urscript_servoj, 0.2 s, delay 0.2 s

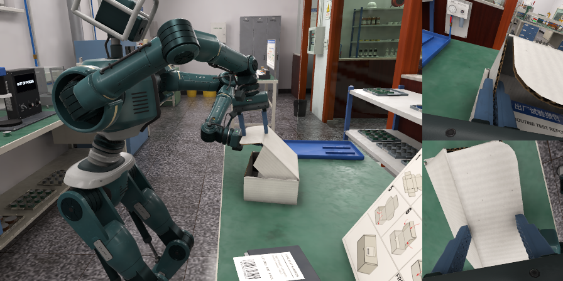R joints 119 2 -114 84 -66 70 -20, 472 49 198, 16 2 -99, -99 -5 -16, 61. L joints 85 39 -125 127 -15 -95 122, 493 166 120, 98 8 -17, 9 -99 6, 2. Torso joints 359. Base. Camera 598 -956 478, -25 92 -30, 97 26 -2
servoj([2.0771, 0.0358, -1.9930, 1.4576, -1.1501, 1.2157, -0.3497]) # right
rq_move(114) # right
servoj([1.4771, 0.6870, -2.1790, 2.2109, -0.2626, -1.6505, 2.1218]) # left
rq_move(250) # left
set_torso([0.359])
set_base([0.000, 0.000, 0.0000])

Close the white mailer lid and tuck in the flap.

servoj([1.9922, 0.0054, -2.0172, 1.3483, -1.1620, 1.2112, -0.4173]) # right
rq_move(115) # right
servoj([1.4747, 0.6853, -2.1756, 2.2092, -0.2536, -1.6554, 2.1202]) # left
rq_move(254) # left
